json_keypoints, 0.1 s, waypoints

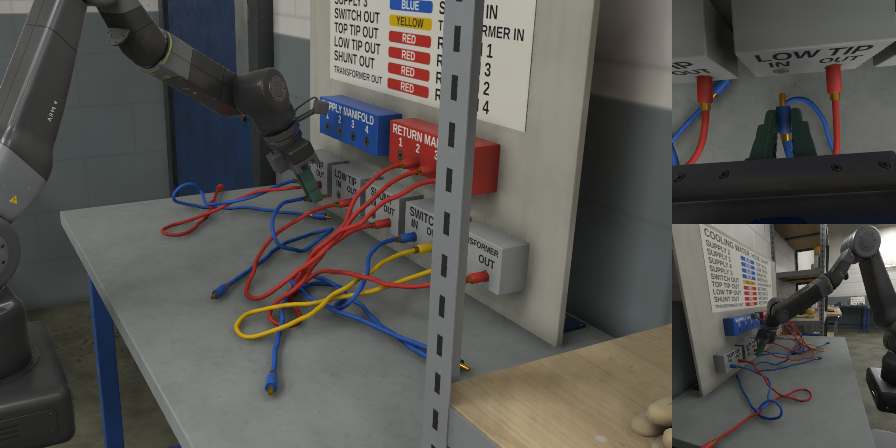R 672 151 89, 45 0 -89, 0 -100 0, 13. Base. Camera 60 -1128 498, 44 84 -31, 89 -46 1
{"arm": {"points": [617.9, 150.7, 195.8, 671.7, 167.3, 88.5, 671.7, 134.0, 88.6]}, "base": [0.0, 0.0, 0.000]}

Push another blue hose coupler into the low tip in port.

{"arm": {"points": [629.1, 151.6, 194.5, 683.2, 161.3, 87.4, 683.1, 141.1, 87.4]}, "base": [0.3, -0.1, 0.000]}
